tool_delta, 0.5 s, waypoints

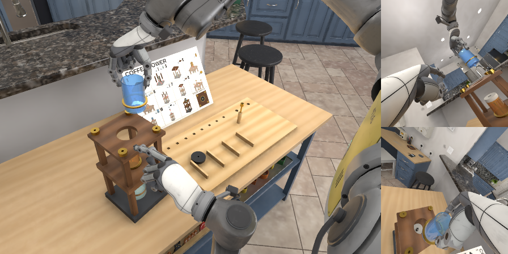R -146 378 618, 1 100 0, -100 1 2, 36, tips 12 13 134, 17 83 135, 7 48 68, -12 46 60. L -91 507 416, -75 50 44, 43 87 -25, 0, tips 27 -85 102, 31 -118 131, 5 -44 70, -11 -40 63. Base. Camera 836, 2 65 76, 100 -2 0

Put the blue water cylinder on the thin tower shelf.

R532528549499500493485t502522497i502478496m500500500 L500500500500500500500t500500500i499501501m500500499r500500500 B500500500
